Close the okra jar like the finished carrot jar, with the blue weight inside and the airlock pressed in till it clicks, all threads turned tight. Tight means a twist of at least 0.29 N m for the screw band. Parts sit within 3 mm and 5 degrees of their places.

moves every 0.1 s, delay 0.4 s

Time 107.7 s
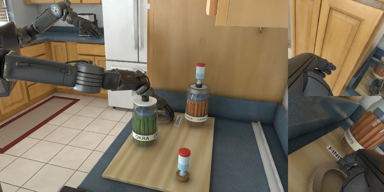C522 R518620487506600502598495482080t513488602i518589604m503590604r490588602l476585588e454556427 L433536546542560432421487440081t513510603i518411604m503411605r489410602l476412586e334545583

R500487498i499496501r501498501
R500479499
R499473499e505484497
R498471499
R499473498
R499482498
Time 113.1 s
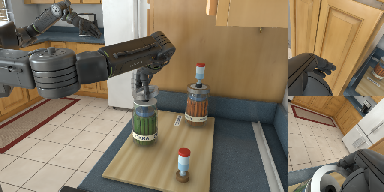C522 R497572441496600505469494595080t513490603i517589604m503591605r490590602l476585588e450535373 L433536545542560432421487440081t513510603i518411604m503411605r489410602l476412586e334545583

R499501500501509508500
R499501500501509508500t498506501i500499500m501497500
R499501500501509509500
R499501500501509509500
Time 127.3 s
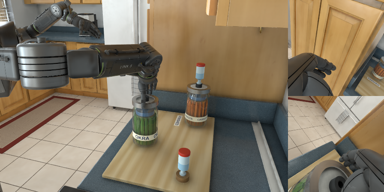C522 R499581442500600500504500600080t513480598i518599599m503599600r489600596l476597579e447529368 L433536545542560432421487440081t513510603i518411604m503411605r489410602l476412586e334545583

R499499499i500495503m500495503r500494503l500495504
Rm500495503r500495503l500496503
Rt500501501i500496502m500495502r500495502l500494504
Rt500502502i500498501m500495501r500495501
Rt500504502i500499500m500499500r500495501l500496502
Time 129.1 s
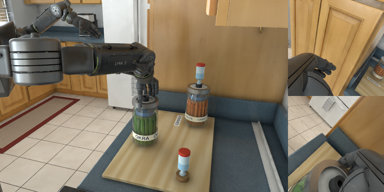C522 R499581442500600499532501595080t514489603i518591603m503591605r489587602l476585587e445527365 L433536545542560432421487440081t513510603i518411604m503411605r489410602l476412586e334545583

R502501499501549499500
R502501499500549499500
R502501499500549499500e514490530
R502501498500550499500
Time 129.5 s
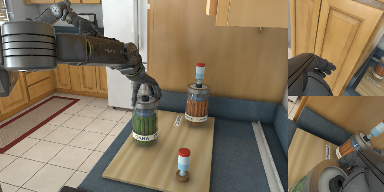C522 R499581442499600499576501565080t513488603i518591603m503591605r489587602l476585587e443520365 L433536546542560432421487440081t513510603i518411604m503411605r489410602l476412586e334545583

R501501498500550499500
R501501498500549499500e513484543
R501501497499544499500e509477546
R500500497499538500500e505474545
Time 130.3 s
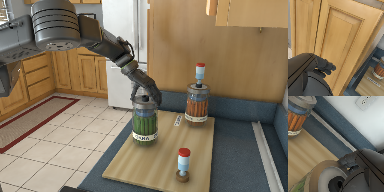C522 R500581443500600501592500461080t512487602i519590604m504590605r490587603l476585587e450512383 L433536546542560432421487440081t513510603i518411604m503411605r489410602l476412586e334545583

hold
hold
Rt500506502i499497501m500498500r500499500
Rt500501500i500501500m500501500r499500500
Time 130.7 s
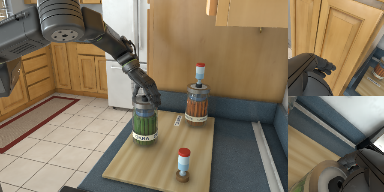C522 R501581443500600500584500446080t513487602i519590604m504590605r490587603l476585587e451508391 L433536546542560432421487440081t513510603i518411604m503411605r489410602l476412586e334545583

Rt499500500i500501499m500501499r500501500l500501500
Rt499499500i500501499m500502499r500502500l500502499
Rt499499500i500501499m500503499r500503500l500502499
Rt500499499i500503497m500503498r500503499l500503498
Rt500494496i500512492m500508495r500508496l501505496
Rt499492495i499512491m500508495r500510495l500509493
Rt500496497i499506496m500505498
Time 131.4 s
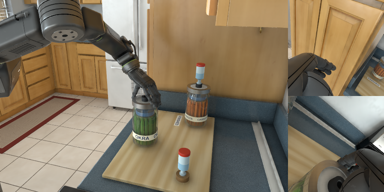C522 R501581442500600500584500446080t513484601i519592603m504591605r490588602l476585587e451508391 L433536546542560432421487440081t513510603i518411604m503411605r489410602l476412586e334545583

Rt500500499i499499501
R499500499500494500500t500502501i500496503m500499500r500501499l499505496
R499500499500482500500i500497502
R498500499500467500500
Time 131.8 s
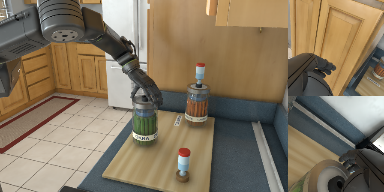C522 R500582442500600500584500446080t513479598i519601597m504598600r490596599l477589585e451508391 L433536545542560432421487440081t513510603i518411604m503411605r489410602l476412586e334545583

R497499500501453500500t500501500e491516456
R497499499501444500500l500501499e489526449
R497499498501440500500e486533446
R497499497500439500500
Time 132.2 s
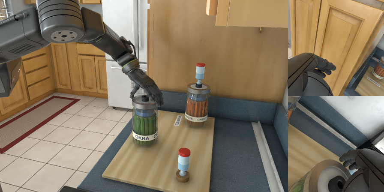C522 R501582442500600499588500452080t513479598i518599598m504599600r490599597l476595580e451508389 L433536546542560432421487440081t513510603i518411604m503411605r489410602l476412586e334545583

R497499498501439499500
R498499498501438499500
R498499499502438499500
R499498498502439499500
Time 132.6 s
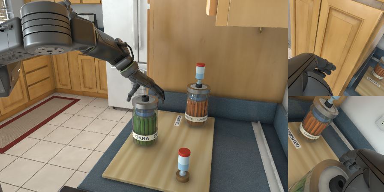C522 R500582443499600499600501509080t513480598i518599598m504599600r490599597l477596580e447514374 L433536545542560432421487440081t513510603i518411604m503411605r489410602l476412586e334546583

R500498498502439500500
R500498498502443500500
R499498499503450500500
R498498500503463500500
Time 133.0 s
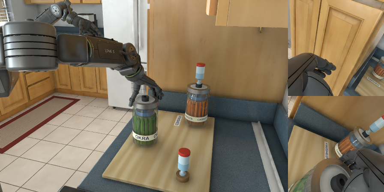C522 R499582442499600498570502572080t513480598i518599598m504599600r490599597l477596580e443521365 L433536545542560432421487440081t513510603i518411604m503411605r489410602l476412586e334545583

hold
hold
R498499499500497500500
hold
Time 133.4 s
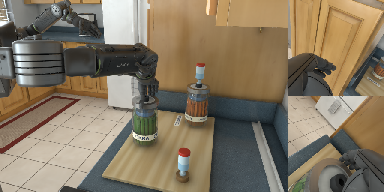C522 R499582441500600499512501599080t513480598i518599598m504599600r490599597l477596580e446529367 L433536545542560432421487440081t513510603i518411604m503411605r489410602l476412586e334545583

hold
hold
Rt500502502i500497502m500498502r500497502l500492506
Rt500504503i500495503m500496503r500495503l500490507
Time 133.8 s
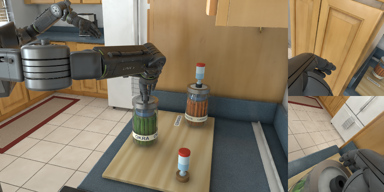C522 R499581442500600500493500600080t513480598i518599598m504599600r490599597l477596580e448531369 L433536545542560432421487440081t513510603i518411604m503411605r489410602l476412586e334545583

Ri500495503m500495503r500495503l500491506
Rt500503501i500495503m500494503r500495503
Rt500505502i500495503m500495503r500495503
Rt500506503i500495503m500495502r500495502
Rt500504502i500499500m500495501r500494501
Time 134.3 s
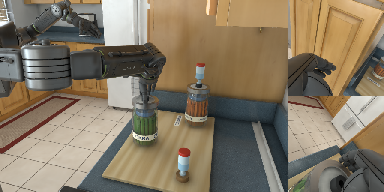C522 R499581442500600500493500600080t513482600i518596600m504597601r490597598l477589585e448531370 L433536545542560432421487440081t513510603i518411604m503411605r489410602l476412586e334545583

Rt500505501i500495502m500498500r500495500
Rt501518504i500489504m500496501
Rt501531503i499483504m500492501r500496501
R499501499500503500500t501535503i499481504m500490501r500494501e500497500
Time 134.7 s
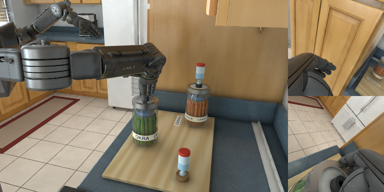C522 R499581442500600500493500600080t512486602i518593603m504591605r490591602l477585587e448531369 L433536545542560432421487440081t513510603i518411604m503411605r489410602l476412586e334545583

R500501499499514500500t501534502i499480504m500489501l500499501e496492495
R500501500499527500500t501533502m500488501
R500501501500540499500
R500502501500548499500r501493501
R500502501501552499500
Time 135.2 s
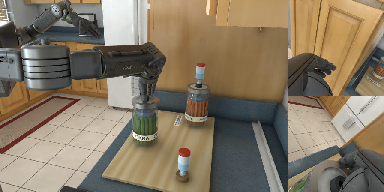C522 R499581441500600500493500600080t513489603i518591603m504590605r489587602l477585587e448530369 L433536545542560432421487440081t513510603i518411604m503411605r489410602l476412586e334545583

R500502501501553499500t498532502e494475499
R500502501502554499500e499484504
R501502501501554499500
R501502500501553499500
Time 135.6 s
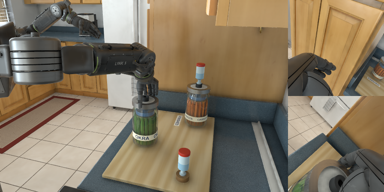C522 R499581442500600499532501595080t514490603i518591603m503590605r489587602l477583588e445526365 L433536545542560432421487440081t513510603i518411604m503411605r489410602l476412586e334545583

R502503499501551498500t498532502
R502504499501543498500
R502505499501534498500
R501505498500527499500
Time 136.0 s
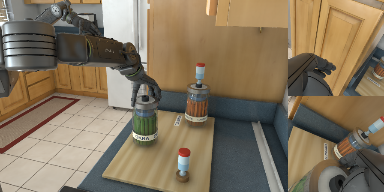C522 R499581442499600499580501560080t513489603i518591603m503590605r490587602l477583588e444520365 L433536546542560432421487440081t513510603i518411604m503411605r489410602l476412586e334545583

R501505498500524499500e508494519
R501505498500522499500e508493521
R501505498500522499500
R501505497500522499500
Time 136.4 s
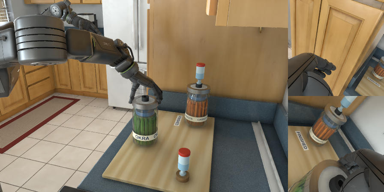C522 R500582443500600500599500513080t513489603i518591603m504590605r490587602l477583588e447519372 L433536546542560432421487440081t513510603i518411604m503411605r489410602l476412586e334545583

R501505496499521499500t506532503r500490502e506494519
R500505496499516499500t510531503m498486502
Rt512531503r499489503
Rt513531503i496481505
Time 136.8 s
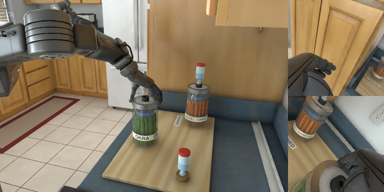C522 R500582443500600500599500487080t507489602i519590603m505591605r490588601l477583588e449516377 L433536546542560432421487440081t513510603i518411604m503411605r489410602l476412586e334545583

R498504498t504530502
hold
hold
R498505498500509501500e502495511
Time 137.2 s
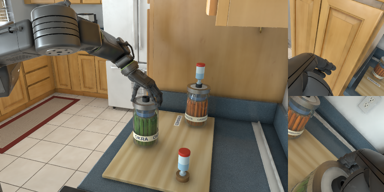C522 R501582443500600500595500470080t512491603i519590603m504592605r490589601l477583588e451515382 L433536546542560432421487440081t513510603i518411604m503411605r489410602l476412586e334545583

R498506498500514501500e503492517
R498506498500514501500e503493517
Re502496511
Rt503528502i498479505r501489502
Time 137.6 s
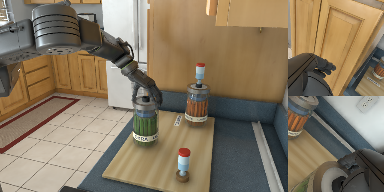C522 R501582443501600499595499469080t514491603i518592603m504591605r490589602l477583588e451514382 L433536546542560432421487440081t513510603i518411604m503411605r489410602l476412586e334545583

hold
hold
R498506497500508501500e502498510
R499506497500513501500e502494516
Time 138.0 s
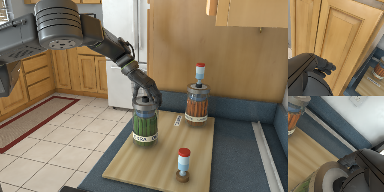C522 R501582443501600499591499459080t512491603i518591603m504592605r489590602l477583588e451512386 L433536546542560432421487440081t513510603i518411604m503411605r489410602l476412586e334545583

R499506498500513501500t506528502m498485501e502494516
hold
R498506498
Rt509528502r500487503
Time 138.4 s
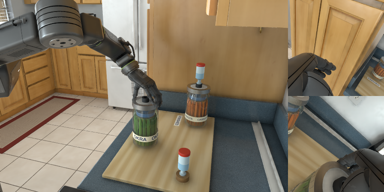C522 R501582443501600499590499456080t511491603i519591604m504592605r490590602l477583588e451511387 L433536546542560432421487440081t513510603i518411604m503411605r489410602l476412586e334545583

hold
hold
Rt504514503i498490503m499493501r500494502
Rt499500500i501500500m500500501r500500499l500501500
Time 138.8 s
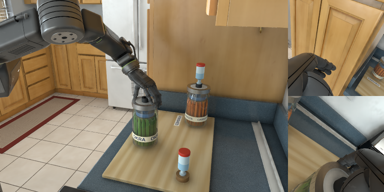C522 R501582443501600499586499449080t510491603i519591604m504592605r490590602l477583588e451509390 L433536546542560432421487440081t513510603i518411604m503411605r489410602l476412586e334545583

Rt499499500i500501500m500501500r500501500
Rt499499500i500501499m500501499r500501500l500501499
Ri499501499m500502498r500502500l500502499
Rt501500500i499501499m500503498r500502499l500503499
Rt501494497i498508494m499507495r500507495l500510493
Rt501491494i498509492m499507495r500507495
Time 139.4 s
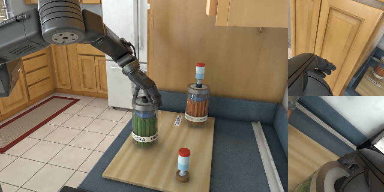C522 R501583442501600499586499448080t510488602i520594602m505593605r490592601l477583588e451509391 L433536546542560432421487440081t513510603i518411604m503411605r489410602l476412586e334545583

Rt500492495i498508491m499503497r500505497
Rt500498498i499502496m499500500
Rt503500501i500498502
Rt501502501i500496505m500499501l499504497
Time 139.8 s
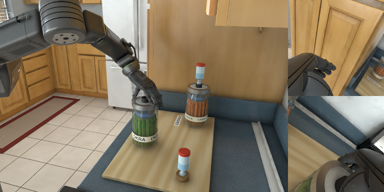C522 R501583442500600499585499447080t511484601i519599600m504598601r490597598l477589585e451509391 L433536546542560432421487440081t513510603i518411604m503411605r489410602l476412586e334545583

R499496499t501501500
R499490499l499504497e496488503
R500482497500497500500e493482502
R501475495498493501500i500499500
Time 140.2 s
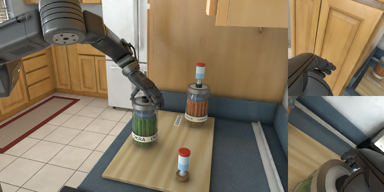C522 R501584442500600499585499447080t513479598i518602596m503600600r490600597l477592583e452509391 L433536546542560432421487440081t513510603i518411604m503411605r489410602l476412586e334545583

R504473488495486501500
R509475479492478502500
R513482469490471503500
R516491462488467502500e489509460
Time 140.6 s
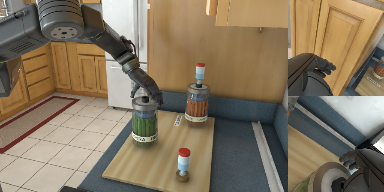C522 R501580442500600499586499449080t513480598i517599599m503599600r490600597l476596579e450506391 L433536546542560432421487440081t513510603i518411604m503411605r489410602l476412586e334545583

R516498459488466501500e490521455
R516505459488465500500e490533452
R516509459488465498500e489541452
R516512459488465497500e486544454
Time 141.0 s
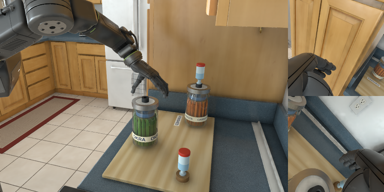C522 R504572435499599490596498473080t513480598i517598599m503599600r490600597l476597579e447503385 L433536546542560432421487440081t513510603i518411604m503411605r489410602l476412586e334546583

R515515459488466495500e483540459
R514517459488466494500
R514519460489465493500
R513520461489465492500e479526472
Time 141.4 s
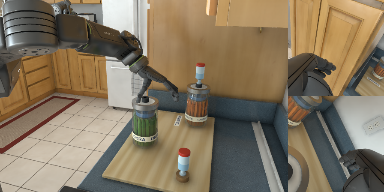C522 R510574422506597477599497513080t513480598i517599599m503599600r490600597l476597579e443512369 L433536545542560432421487440081t513510603i518411604m503411605r489410602l476412586e334546583

R513521462491466491500
R512522463492467491500
R511520467493470491500
R509516473495476492500e488513489
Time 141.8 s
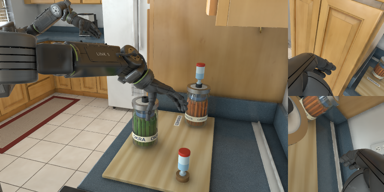C522 R516580408522593470586496551080t513480598i517599599m503599600r490600597l476597579e437523356 L433536545542560432421487440081t513510603i518411604m503411605r489410602l476412586e334545583

R506511481497483494500
R503505490498491496500
hold
R499500499
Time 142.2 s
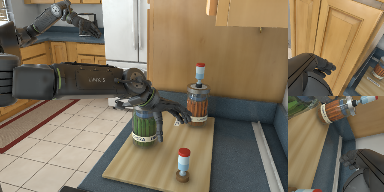C522 R520587396542587474561495579080t513480598i517599599m503599600r490600597l476597579e430530349 L433536545542560432421487440081t513510603i518411604m503411605r489410602l476412586e334546583

hold
hold
hold
hold
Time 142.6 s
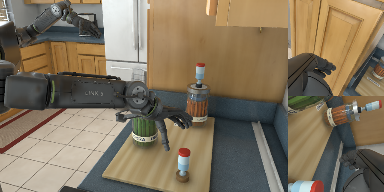C522 R522589393548584477551494586080t513480598i517599599m503599600r490600597l476597579e428533347 L433536545542560432421487440081t513510603i518411604m503411605r489410602l476412586e334545583

hold
R498499501
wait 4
R499500500t500501500i501499501m500499500r499498500
Rt500503502i501496503m501497502r499480504l501493505
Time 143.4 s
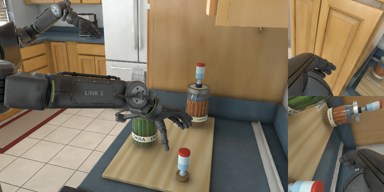C522 R522589393548584476551495586080t513480598i517599599m503599600r490600597l476597579e428533347 L433536545542560432421487440081t513510603i518411604m503411605r489410602l476412586e334545583

Rt500507504i502493505m501494504r500448493l502468510
Rt501508504i502492504m501492504r502440469l505443495
Rt500507503i501494503m501493503r502459459l506447468
Rm501496502r502485471l505470464
Rl501494477
Rr500500497l500500492
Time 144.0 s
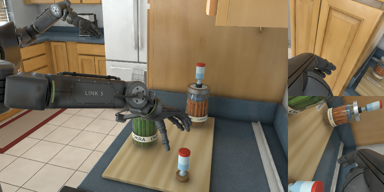C522 R522589393548584476551495586080t513484601i519594602m504595603r489561596l477575589e428533347 L433536545542560432421487440081t513510603i518411604m503411605r489410602l476412586e334545583

R499500500t500508501i500497501m500497500r500500495l500501496
R501507500t500513501i500492501m500491500
R504515499t500516501i500489501m500488500
R507522498t500513500i500488500m500488500
